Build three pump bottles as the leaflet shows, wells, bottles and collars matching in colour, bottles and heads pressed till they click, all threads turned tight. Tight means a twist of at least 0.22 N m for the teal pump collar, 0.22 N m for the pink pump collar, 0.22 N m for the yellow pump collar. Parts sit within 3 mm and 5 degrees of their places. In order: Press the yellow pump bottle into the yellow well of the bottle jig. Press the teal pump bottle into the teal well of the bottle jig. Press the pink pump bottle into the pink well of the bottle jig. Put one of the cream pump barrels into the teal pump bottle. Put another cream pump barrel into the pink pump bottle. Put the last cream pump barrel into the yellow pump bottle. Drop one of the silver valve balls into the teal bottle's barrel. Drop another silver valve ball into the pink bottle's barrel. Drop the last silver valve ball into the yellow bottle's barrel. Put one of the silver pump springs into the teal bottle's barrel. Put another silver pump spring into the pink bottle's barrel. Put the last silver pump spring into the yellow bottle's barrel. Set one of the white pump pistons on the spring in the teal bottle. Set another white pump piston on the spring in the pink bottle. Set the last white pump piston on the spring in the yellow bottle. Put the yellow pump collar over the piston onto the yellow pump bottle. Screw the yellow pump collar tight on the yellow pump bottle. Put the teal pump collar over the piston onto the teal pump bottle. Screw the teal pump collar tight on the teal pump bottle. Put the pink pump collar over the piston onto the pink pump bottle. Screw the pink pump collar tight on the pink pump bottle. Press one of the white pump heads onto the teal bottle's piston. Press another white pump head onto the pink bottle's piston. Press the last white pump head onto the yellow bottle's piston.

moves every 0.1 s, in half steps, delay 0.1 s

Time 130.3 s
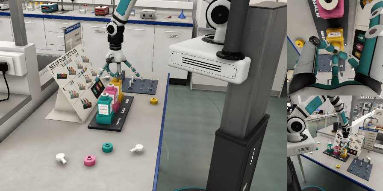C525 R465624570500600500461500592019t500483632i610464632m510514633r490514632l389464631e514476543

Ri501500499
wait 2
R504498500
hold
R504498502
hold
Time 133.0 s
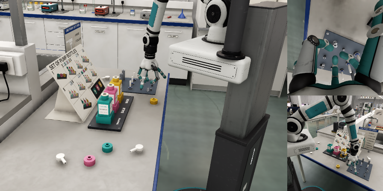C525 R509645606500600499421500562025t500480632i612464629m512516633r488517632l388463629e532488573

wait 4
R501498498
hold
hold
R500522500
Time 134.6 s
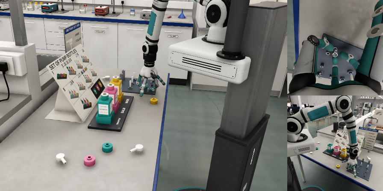C525 R509656607500600500421500561025t500480632i612464629m512516633r488517632l388463629e529498576

Rr505493500
Rt500505500m497496500r503496500
R501500498t500505500m497496500r503496500
Rm497496500r502497500
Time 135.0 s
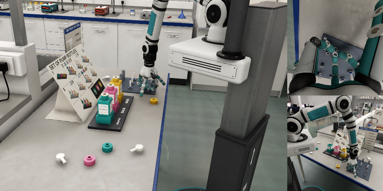C525 R509656607500600500421500561014t500485632i612464629m510513633r492512633l388463629e529498576

Rt500501498i499500501m499499498r501498498l501501501
Rt500503496i496501504m498497496r503497496l504502504
Rt500505495i494502505m497496495r504495495l506502505
Ri494502505l506502505
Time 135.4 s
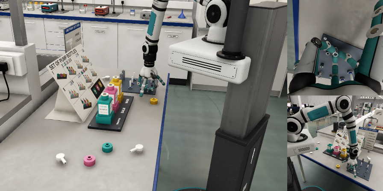C525 R509656607500600500421500561011t500487632i611464630m508511632r492510632l389464630e529498576

Rt500505497i494502505r503496497l506502505
Ri494502505l506502505
Ri494502504l506502504
R501494498i494502504l506502504
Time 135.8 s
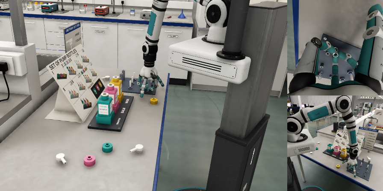C525 R509656607500600500421500561010t500487631i605466636m508511632r493510631l395466636e529498576

R499470497i494502504l507502504
R496444491498500499500i493502504l507502504
R481432467496500498500l507502504
R468432442495500497500l507502503
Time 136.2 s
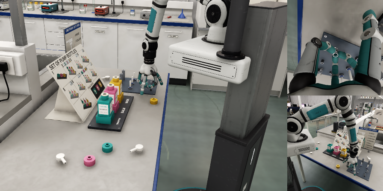C525 R508650606500600499421500561010t500487631i596469642m508511632r493510631l404469641e530493574

R457440427496500495500i496501502l505502503
R452450420496500495500
R450456416495500497500
R451460414494500499500
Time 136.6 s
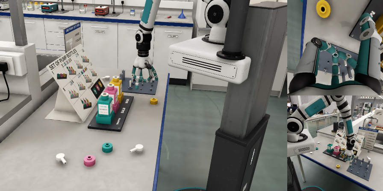C525 R501638593503600497421504561010t500487631i592470644m508511632r493510631l410471645e526481562

R451462414492500498500i498501501
R449464413493500496500
R449466413495500497500
R449466413494500499500
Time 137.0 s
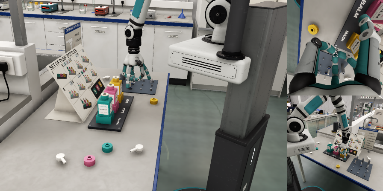C525 R488628571505600493421509561010t500487631i589471645m508511632r493510631l411471645e520474549

R450464416492500498500
R451464414
R448464415494500499500
R449466413493500496500
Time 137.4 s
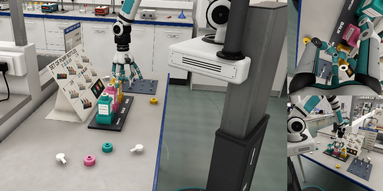C525 R476621552507599490421512560010t500487631i589471645m508511632r493510631l411471645e517470536

R451468414493500496500
R450474412494500499500
R453482411494500499500
R457494415492502498500
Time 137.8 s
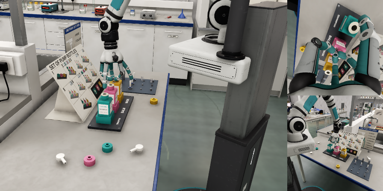C525 R465614532510598486422517560010t500487631i589471645m508511632r493510631l411471645e515468525

R470512434
R484526457496500498500
R497520480
hold
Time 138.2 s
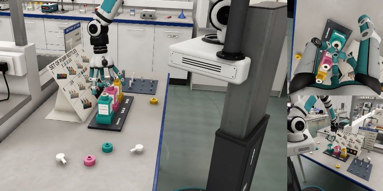C525 R458617517512598483422520560010t500487631i589471645m508511632r493510631l411471645e509472518

hold
R502498501499500502500
R502498501
hold
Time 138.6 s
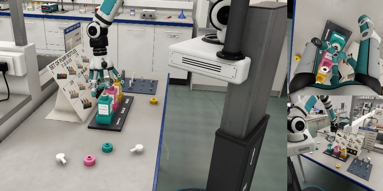C525 R457618516512598482422521560010t500487631i589471645m508511632r493510631l411471645e509473518

hold
hold
Rt500505496m497497498r502495497
R504498500
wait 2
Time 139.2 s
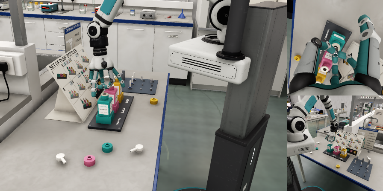C525 R457618516512598482422520559010t500487631i589471645m508511632r493510632l411471645e509473518

hold
R504508502
R505516503
R504516502
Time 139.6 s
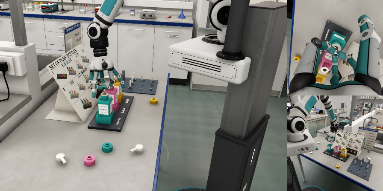C525 R458619516512598482422521559010t500488631i589471645m508511632r493510632l411471645e508473519

R501510503
R501506503
R501502503502500501500
R503502504505500503500
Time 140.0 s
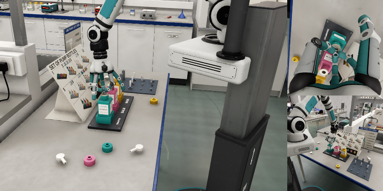C525 R458621517512598482422521559010t500488631i589471645m508511632r492510632l411471645e507475519

R504502500511500506500
R504502497515500510500
R505502496518500512500
R506502497518500512500
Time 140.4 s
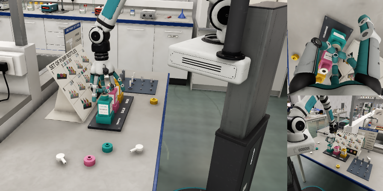C525 R458623517506599491421511561010t500487631i589471645m508511632r492510632l411471645e508474517

R506504497517500511500
R505502496
R504498497504500502500
R504498502
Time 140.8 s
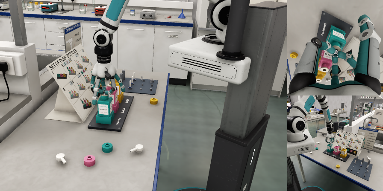C525 R458623516500600500421500561010t500488631i589471645m508511632r492510632l411471645e509472513

hold
Rt500504498m498497498r503497497
Rt500501499m499499499r501499499
Rt500499500m500501500r499500500
Rm500501500r499500500
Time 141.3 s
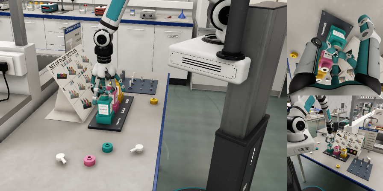C525 R458623516500600501421500561010t500487632i589471645m508511632r493510632l411471645e509472513

Rt500499500m501501500r499501500
hold
Rt500497499m502502499r498503499
Rt500496500m502503500r498503500
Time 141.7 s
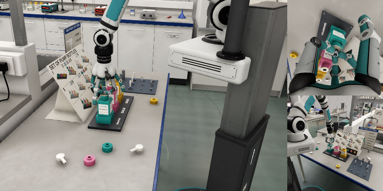C525 R458623516500600501421500561013t500485632i589471645m509512632r491511632l411471645e509472513

Ri506498497m502503500r498504500l494498497
Rt500498501i513496492r498503501l487496492
Rt500498501i516495490l487496492
Ri515495490l487496491
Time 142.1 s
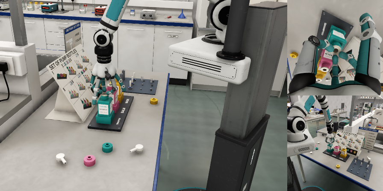C525 R458623516500600501421500561021t500482632i594469643m511515632r489515632l406470643e509472513

Ri511497492l489496492
R503496499i507498494l491497493
R503492499t500499500i504499496m501501500r500501500l494498495
R504472502l497499497
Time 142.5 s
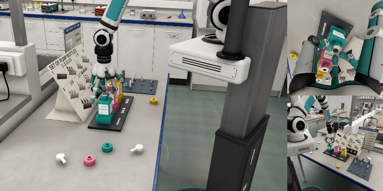C525 R458623516500600501421500561023t500480633i610464632m512515632r488516632l390465632e509472513

R507450508i502499498
R519448535
R532460567500502500500l497499497
R541480588
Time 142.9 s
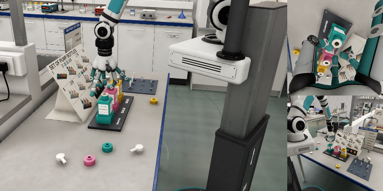C525 R459616518500600501421499561025t500479633i612463629m512516632r488517632l389464631e515466514

R546496595500502500500
R546508595500504500500l498499498
R545514593
R545516593
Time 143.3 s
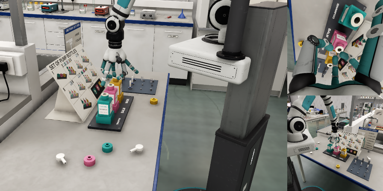C525 R467613538500600500422500563025t500479633i613463629m512516632r488517632l388464630e520464525

R547518594501502498500
R547520594
R545518594502502501500
R545518594
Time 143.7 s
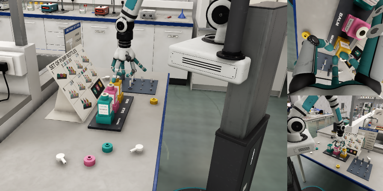C525 R477617558500600499423501564025t500479633i613463629m512516632r488517632l387463629e522466537

R547518594502502501500
R545518594503504499500
R545520593
R545520593500502500500
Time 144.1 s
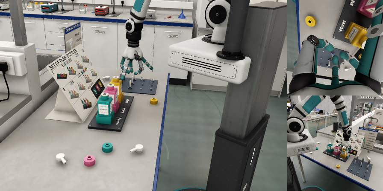C525 R486622580499600500424500565025t500479633i613463629m512516632r488517632l387463629e526471550

R546518595
R546518595502502501500
R545518593
R544518592501502498500
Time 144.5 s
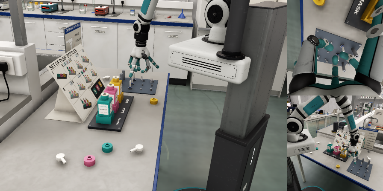C525 R497627604499600499425500566025t500479633i613463629m512516632r488517632l387463629e531477563

R545520593501504498500
R545526593
R542530591
R540536585502502501500
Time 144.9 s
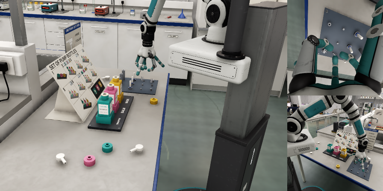C525 R505631622500600499426501568025t500479633i613463629m512516632r488517632l387463629e536486574

R538544577
R528548554
R515544531503502499500
R506524510
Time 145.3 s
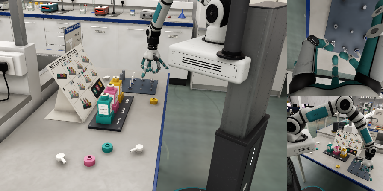C525 R514642642499600499427500568025t500479633i613463629m512516632r488517632l387463629e541500584

R502506501
hold
R501498498500500500500
hold
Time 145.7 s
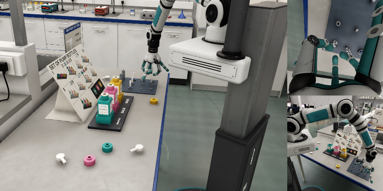C525 R515646643500600500428500569025t500479633i613463629m512516632r488517632l387463629e541503585

hold
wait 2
R500498496
R498498495
hold
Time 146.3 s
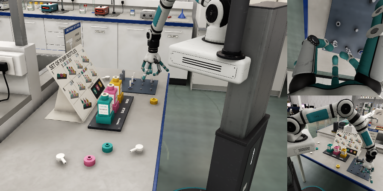C525 R515646643500600500428500569025t500479633i613463629m512516632r488517632l387463629e541503585

hold
hold
R503520499
R504540500
